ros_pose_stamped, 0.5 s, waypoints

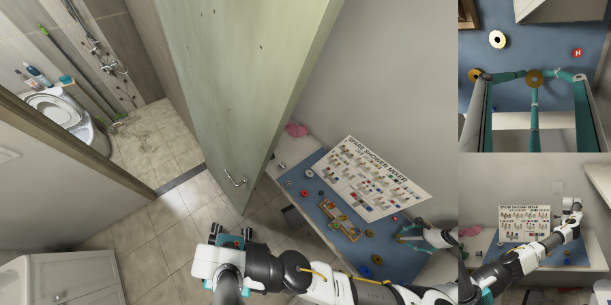R 241 -871 919, 0 0 -100, 18 -98 0, 37, tips 0 -25 198, 21 13 198, -22 13 199. Base. Camera 90 -4 1832, 50 8 -86, 15 -99 -1
pose: {position: {x: 0.2409, y: -0.8712, z: 0.9187}, orientation: {x: -0.996, y: -0.088, z: 0.000, w: 0.001}}
gripper: {position: 0.0368}
thumb: {thumb_x: 0.0000, thumb_y: -0.0247, thumb_z: 0.1978}
index: {index_x: 0.0211, index_y: 0.0126, index_z: 0.1984}
middle: {middle_x: -0.0216, middle_y: 0.0128, middle_z: 0.1985}
base: {forward: 0.0000, left: 0.0000, turn_left: 0.000}

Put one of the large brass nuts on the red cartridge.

pose: {position: {x: 0.3059, y: -0.6943, z: 0.9882}, orientation: {x: -0.929, y: -0.371, z: 0.001, w: 0.001}}
gripper: {position: 0.0219}
thumb: {thumb_x: 0.0000, thumb_y: -0.0037, thumb_z: 0.1917}
index: {index_x: -0.0069, index_y: -0.0034, index_z: 0.1874}
middle: {middle_x: 0.0073, middle_y: -0.0042, middle_z: 0.1866}
base: {forward: 0.0000, left: 0.0002, turn_left: 0.000}
